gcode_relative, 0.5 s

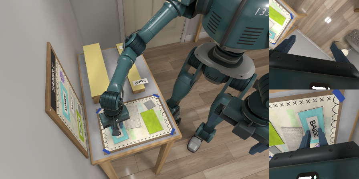R 574 -175 30, 0 1 -100, 91 -41 0, 23. L 441 180 267, 0 0 -100, 0 100 0, 110. Base. Camera 752 110 728, -44 -42 -80, -67 74 -2

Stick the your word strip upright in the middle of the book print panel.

T1 G91 G1 X-75.9 Y-64.4 Z57.3 A0.1 B-0.1 C16.7 S44.8
